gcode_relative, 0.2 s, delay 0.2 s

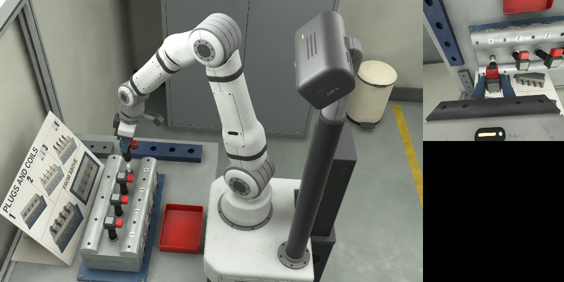R 448 -172 252, 21 0 -98, 1 100 0, 32. Base. Camera 131 856 1341, 3 -70 -71, -100 -7 2

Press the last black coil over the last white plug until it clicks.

G91 G1 X0.0 Y0.2 Z-17.2 A0.0 B0.0 C0.0 S0.2
